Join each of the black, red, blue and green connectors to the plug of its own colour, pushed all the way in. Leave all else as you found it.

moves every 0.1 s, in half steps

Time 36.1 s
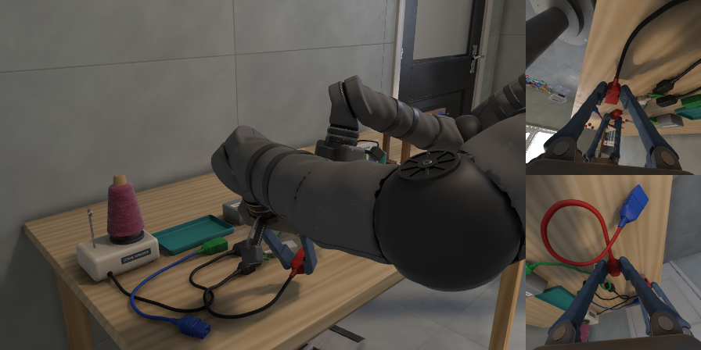C519 R529598455479595477557493418023e616563498 L515600423532586540415506553026e533534323

R493504456491456508500 L504504511
R492504454490458510500
R489504453491460512500 L503502505
R485506451491462512500
R483506452493466511500
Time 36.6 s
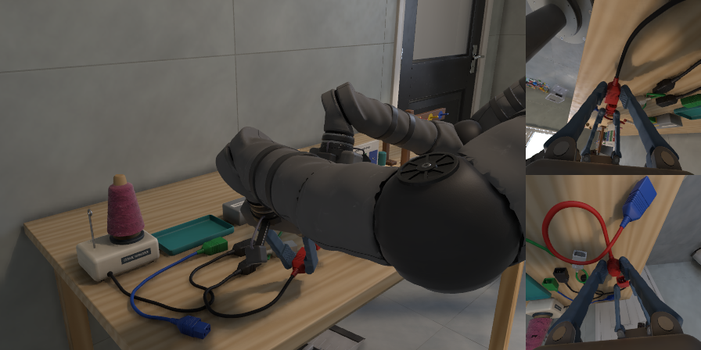C519 R527599445481592464580493440023e614565493 L516601425530586541414506551026e533534324

R487506466495478507500
R493502481
hold
hold
hold
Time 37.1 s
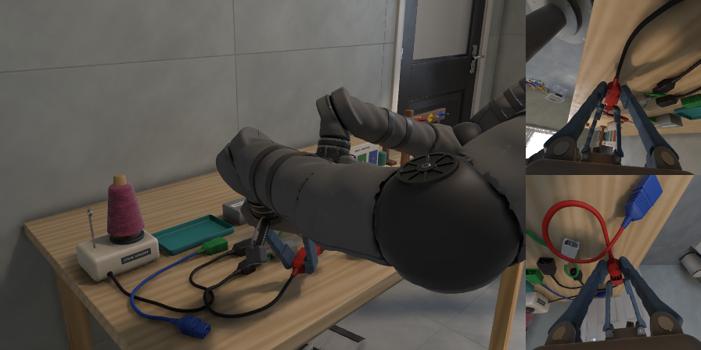C519 R525600440482590461585494448023e613565491 L516601425530586541414506551026e533534324

R499490498513498495500
R498484497524498490500
R495484496524498490500 L501498502
R498492497e471482487
R498498497 L502498503
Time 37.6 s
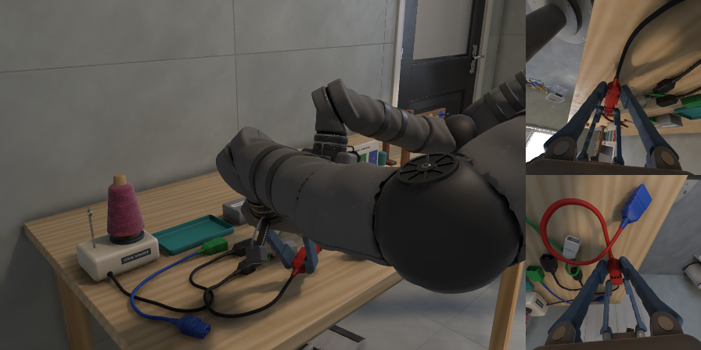C519 R525598440487595471586496449023e607561490 L516601425530586541414506551026e533534324

R497498495 L502500503
R496500493 L502500503
R494500494 L502500503
hold
hold
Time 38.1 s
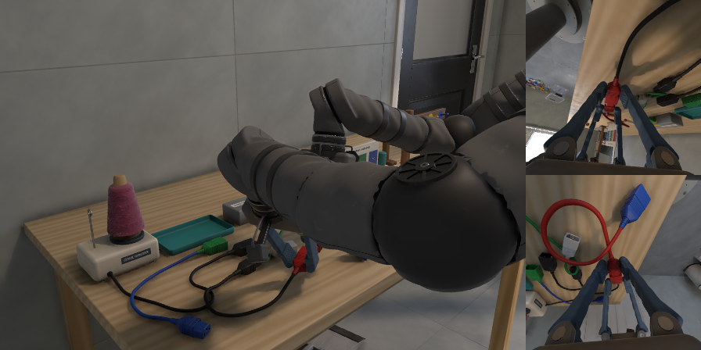C519 R524598438487595472586496449023e606561488 L516601425530586541414506551026e533534324

L501500502
R500500500
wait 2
R496500493 L502498503
R493502488 L504498507
R490504483 L508498509
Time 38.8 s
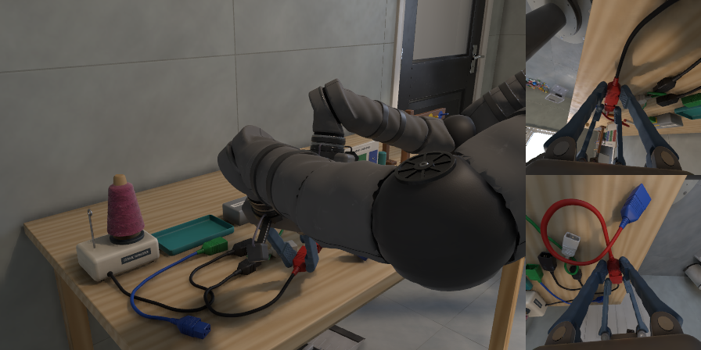C519 R524598438487595472586496449023e606560487 L516601426530586541414506551026e533534325

R490504478 L510496513
R489504477 L511496515
R488502475 L513494518
hold
hold
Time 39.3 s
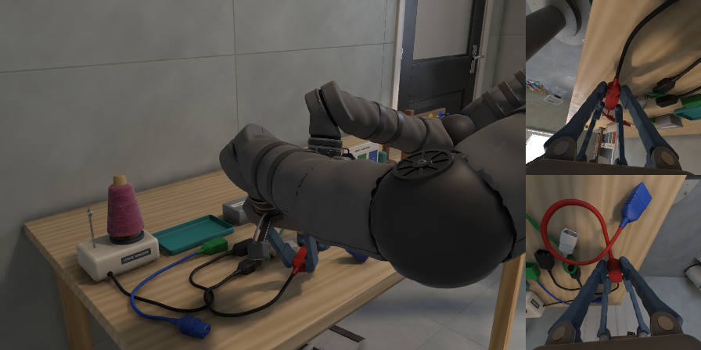C519 R522599436488595473586496449023e604560485 L516601426529587540414506551026e533534325

hold
hold
hold
R497500490498500501500 L508496509502500499500
R499500498500500500500 L501500502500500500519
R500500500 L500500500
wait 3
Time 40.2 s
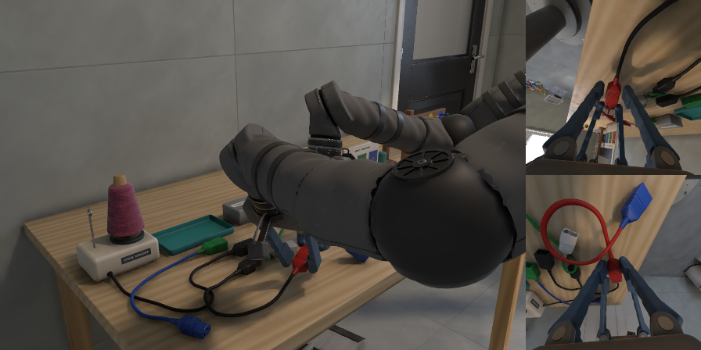C519 R522599436488595473586496449023e604560486 L516601426529587540414506551045e533534325

L499500498
L498498497
L492482491
L485462483498498501500
R502500499494502501500 L470436480496490509500
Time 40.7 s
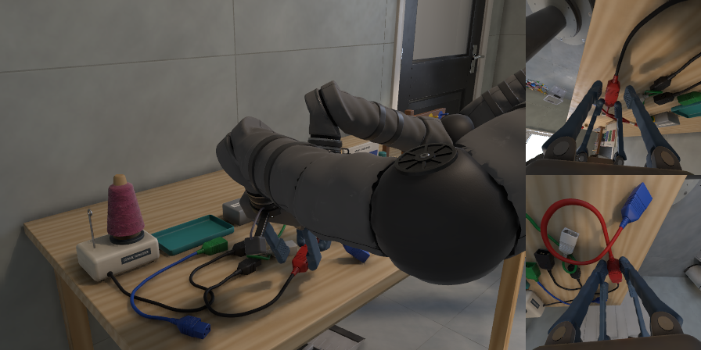C519 R522599436488595473586496449023e604560486 L514597424528587540414505550045e533532324

R502502496488504503500 L459424485491482517500
R506508494485506506500 L451426496489476525500
R506514494484506509500 L450438506487472529500
R504522491485506514500 L451452512489470532500e485454506
R501530490487506514500 L453460518491468533500
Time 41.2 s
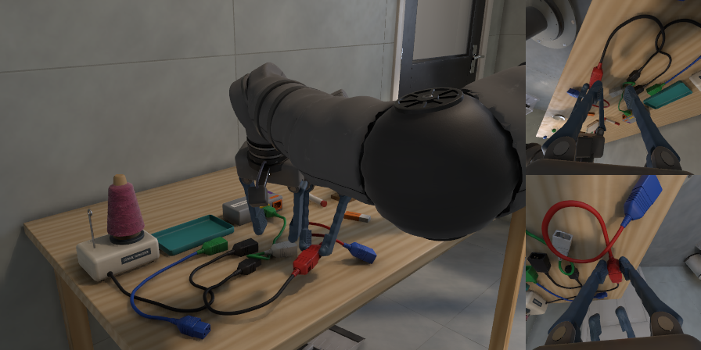C519 R523602435481591463584496446023e610565487 L504584424504593535406491533045e530522322

R499536491492506514500 L455470522494470534500
R499538494494504513500 L455476522495472535500
R499536494 L459482521498476532500
R500532496497502506500 L464488521500478528500
R501524497 L467494519500482523500
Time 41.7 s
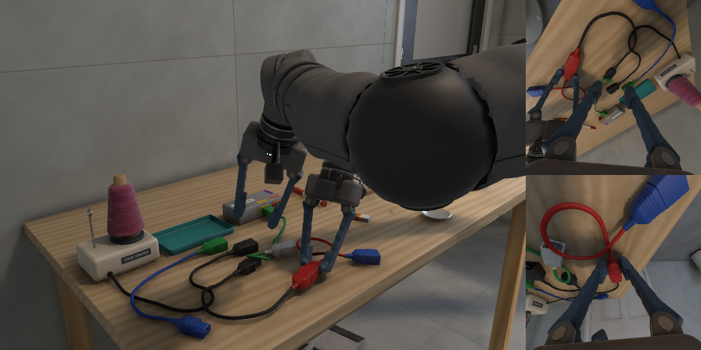C519 R523609433474588461583500444023e617571485 L495579428476592531406470515045e528518326

R499518498499502503520 L474498515501488518500
R500510500500500500500 L483500510500494512500
hold
L498500501
hold
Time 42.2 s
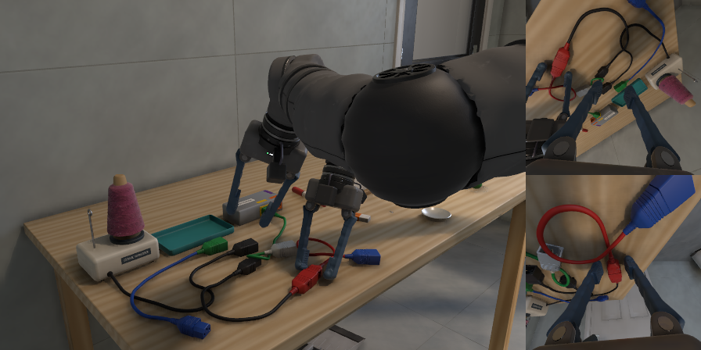C519 R523611433473588461583500444043e618572485 L493579430469590530407464511045e527519328

hold
R500498500e501504495
R502484503
R504464507
R508438514
R513416518
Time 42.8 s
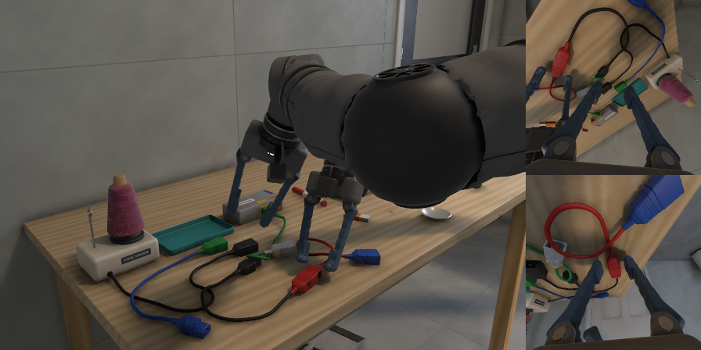C519 R523607434473588461583500444043e617571486 L493579430469590530407464511045e527519328

R513412518
R510424517
R506450510e488484516
hold
hold
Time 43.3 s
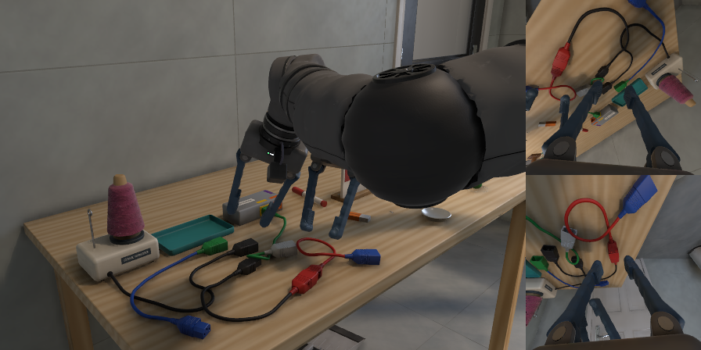C519 R525592437473588461583500444043e615567491 L493579430469590530407464511045e527519328

R500498500
hold
hold
R506494503502508499503 L491498489502488496500
R516488507502516499500 L484496477504476491500
R522488510502524499500 L476500467506466487500
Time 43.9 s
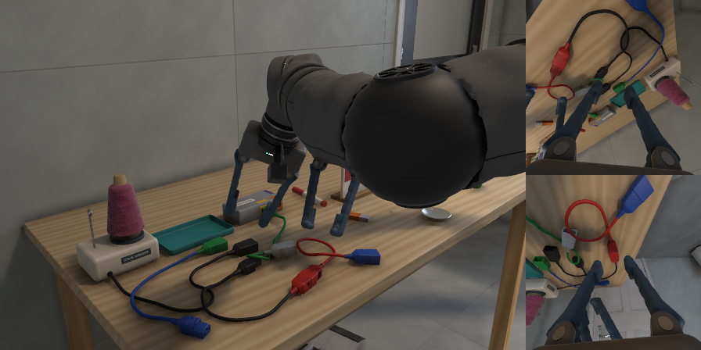C519 R526591437473588462581500442043e615566492 L492579429469590530407465508045e528519327

R527492510502528499500 L475506461507462484500
R527498510502530499500 L472514461507458484500
R529502511502532499500 L473518458505456485500
R529504511500532500500 L473520458505456485500
R529504511500532500500 L472520456505456485500
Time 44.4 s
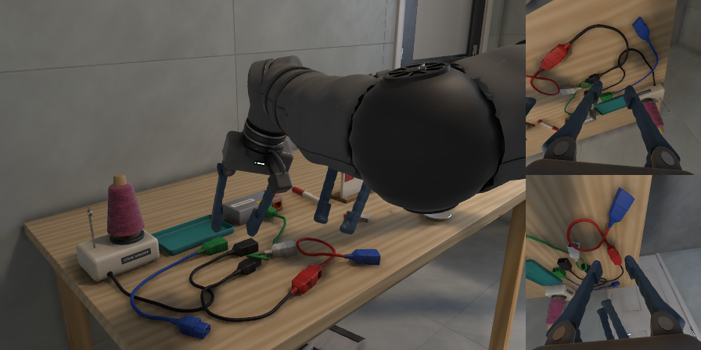C519 R532590440465589470565501424046e621569495 L486581420471592524406477475045e528518324

R529506511500532500500e534522499 L470522457506456487500
R528506512498532501500 L471522459506456487500
R530508512499534503500 L471522459506456487500
R529508513499534503500 L471524459505456488500
R530510512498532504500 L471526459505456488500
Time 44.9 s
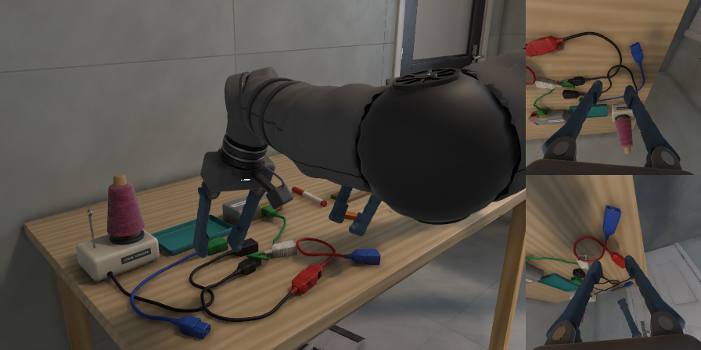C519 R539591443457588479545501411046e629574494 L480586411473594520417488445045e529519321

R529512511498532504500 L473528458505456488500
R529514511496532505500 L473528458506454490500
R529514511496532505500 L470528457506454490500
R528516512496530505500 L471530459504456491500
R528518512497528506500 L472534461504456491500
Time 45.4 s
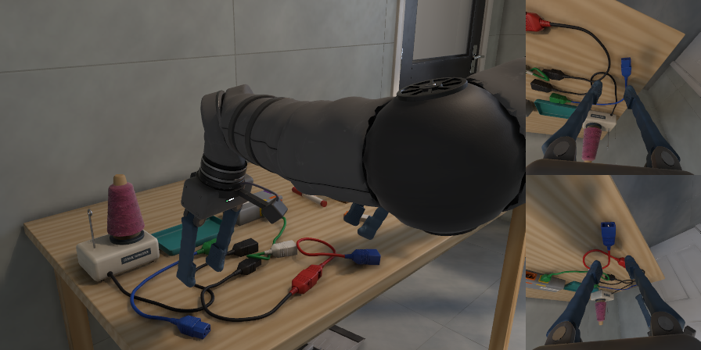C519 R544594445451586487525499403046e638579493 L474592403475596515437495423045e530521320

R525524511497526506500 L476538463503460494500
R521528509497524506500 L478542466503464494500
R515522505 L485532479502476496500
hold
R503504501500502500500 L498504497
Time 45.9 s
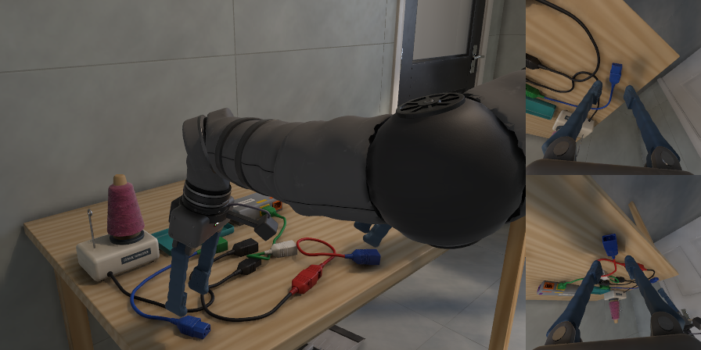C519 R549598447446584493508498400046e647582491 L470599396477597511458500409045e530523320

hold
hold
hold
R493524500501502502500 L496526500
R486548499502502503500 L493550500
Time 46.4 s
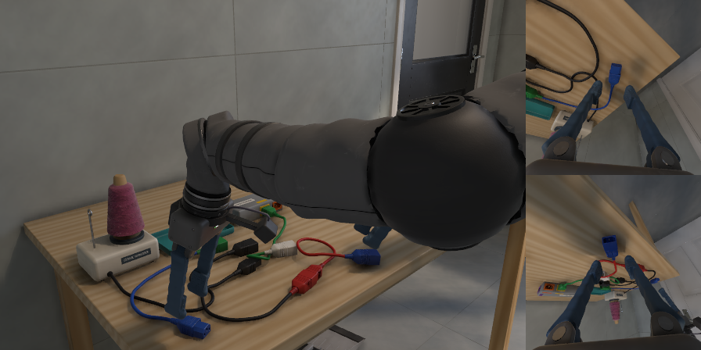C519 R548601446446584494507498400046e647582490 L469601396476597511459500409045e531523320

R483562498502502503500 L494564501
R484556500 L494556501
R488542500 L497542502
R493528500 L497528502
L497516499
